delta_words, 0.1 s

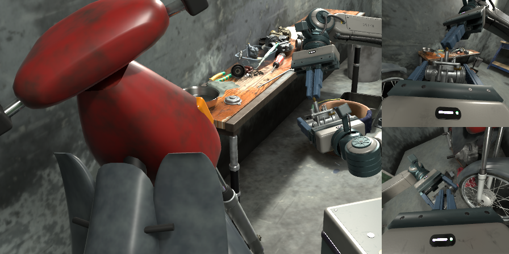R 274 526 1227, -18 59 -79, -86 29 42, 6. L 286 580 1199, -24 0 97, 96 -14 24, 87. Camera 1264, -2 44 90, 100 5 0

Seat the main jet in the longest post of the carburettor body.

R near 2 tipaway 0 close 6 L up 1 away 1 tipaway 0 close 10
